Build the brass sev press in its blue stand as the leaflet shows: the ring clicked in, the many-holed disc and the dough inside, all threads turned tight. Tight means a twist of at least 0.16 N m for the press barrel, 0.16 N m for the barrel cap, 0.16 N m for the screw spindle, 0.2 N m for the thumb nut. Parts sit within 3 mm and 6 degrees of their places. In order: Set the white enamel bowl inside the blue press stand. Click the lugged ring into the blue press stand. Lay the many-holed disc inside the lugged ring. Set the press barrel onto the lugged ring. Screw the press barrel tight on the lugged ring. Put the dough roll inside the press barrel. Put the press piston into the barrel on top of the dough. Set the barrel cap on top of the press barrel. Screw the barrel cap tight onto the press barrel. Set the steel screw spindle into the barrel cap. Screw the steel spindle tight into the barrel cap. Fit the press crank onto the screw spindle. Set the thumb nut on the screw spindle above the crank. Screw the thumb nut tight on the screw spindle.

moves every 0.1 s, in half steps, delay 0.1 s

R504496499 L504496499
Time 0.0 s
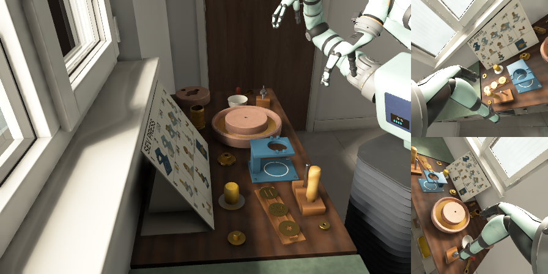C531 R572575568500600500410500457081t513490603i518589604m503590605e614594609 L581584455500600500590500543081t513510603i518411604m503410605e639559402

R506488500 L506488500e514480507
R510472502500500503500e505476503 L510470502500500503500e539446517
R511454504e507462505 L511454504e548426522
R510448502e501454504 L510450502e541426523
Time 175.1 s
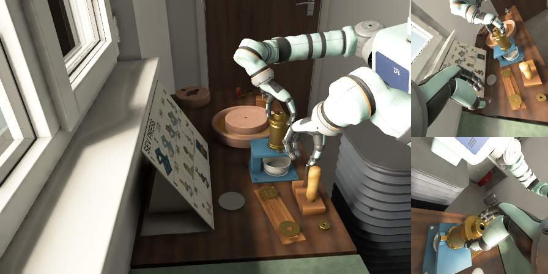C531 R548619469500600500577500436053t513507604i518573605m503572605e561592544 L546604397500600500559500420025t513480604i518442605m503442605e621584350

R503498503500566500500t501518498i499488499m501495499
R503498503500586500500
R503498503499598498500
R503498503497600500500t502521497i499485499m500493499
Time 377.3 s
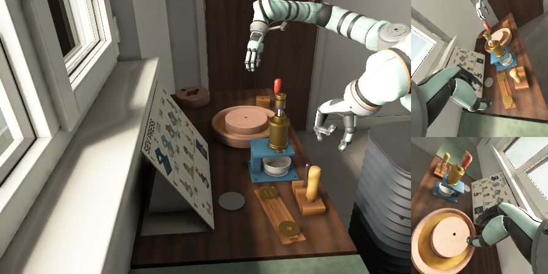C531 R539605541500600500445500417035t513516605i517563606m503563605e615574593 L558594396500600500559500420022t513484604i513437606m506464563e628580343

hold
L503498503
hold
L503498503
hold
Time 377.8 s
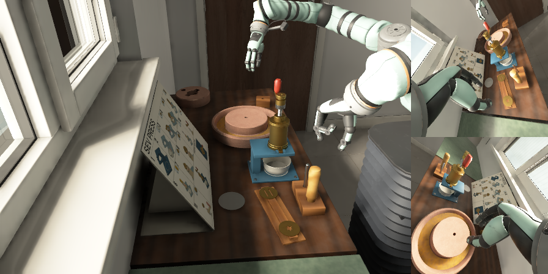C531 R539605541500600500445500417035t513516605i517563606m503563605e615574593 L558594397500600500559500419022t513484604i513437606m506464563e628580343

hold
hold
hold
hold
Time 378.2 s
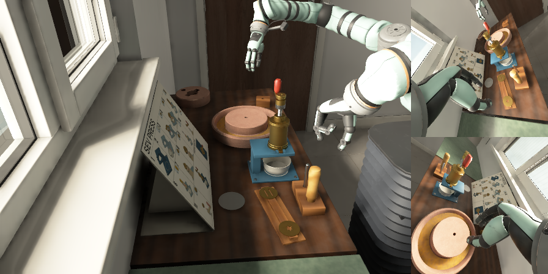C531 R539605541500600500445500417035t513516605i517563606m503563605e615574593 L558594397500600500559500419022t513484604i513437606m506464563e628580343

hold
hold
hold
hold
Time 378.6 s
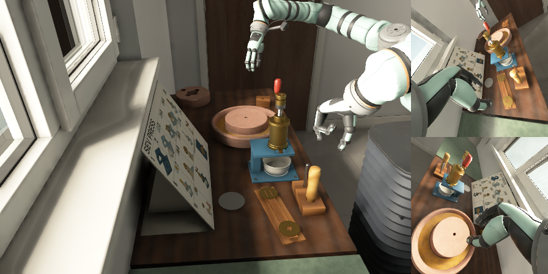C531 R539605541500600500445500417035t513516605i517563606m503563605e615574593 L558594397500600500559500419022t513484604i513437606m506464563e628580343

done
